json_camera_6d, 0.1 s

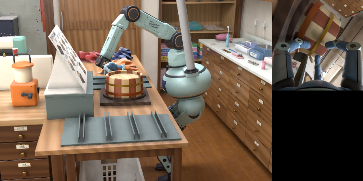R -104 -84 2039, 40 36 -84, 4 -93 -37, 43, tips 0 -30 132, 26 15 133, -26 15 133. Base. Camera 633, 0 -95 -30
{"arm": {"position": [-0.104, -0.084, 2.039], "rotation": [0.914, -0.116, 0.388, 0.041, -0.926, -0.375], "gripper": 0.043, "thumb": [0.000, -0.030, 0.132], "index": [0.026, 0.015, 0.133], "middle": [-0.026, 0.015, 0.133]}, "base": [0.000, 0.000, 0.000]}

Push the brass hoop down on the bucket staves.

{"arm": {"position": [-0.102, -0.084, 2.036], "rotation": [0.914, -0.116, 0.388, 0.041, -0.926, -0.375], "gripper": 0.044, "thumb": [0.000, -0.030, 0.132], "index": [0.026, 0.015, 0.132], "middle": [-0.026, 0.015, 0.133]}, "base": [0.000, 0.000, 0.000]}
